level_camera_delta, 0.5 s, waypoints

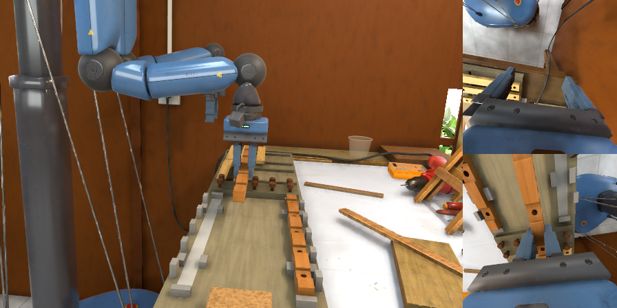R 39 248 867, 0 100 1, -100 0 9, 21. L -63 212 1436, 0 100 -1, 9 1 100, 94. Base. Camera 349, 1 24 97, 100 -4 0

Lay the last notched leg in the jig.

R434500320499500500479 L500500500 B500500500
